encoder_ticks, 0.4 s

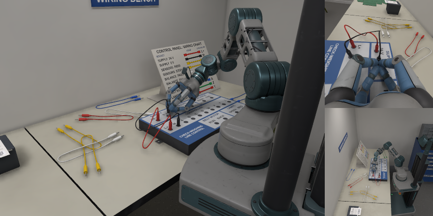R joints 89 -41 48 102 -67 40 49, 426 -194 896, 26 78 -57, 64 -58 -50, 6, tips 0 -15 155, 12 0 154, 0 10 153, -9 0 153. Torso joints 579. Base. Camera -93 601 1317, 53 -75 -41, -82 -58 0
3063,1586,2599,3213,1282,2500,2605,6,0,-15,155,12,0,154,0,10,153,-9,0,153,579,0,0,2048

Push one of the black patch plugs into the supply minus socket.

3062,1586,2599,3213,1282,2500,2605,0,0,-8,151,0,0,147,0,0,147,0,0,147,579,0,0,2048
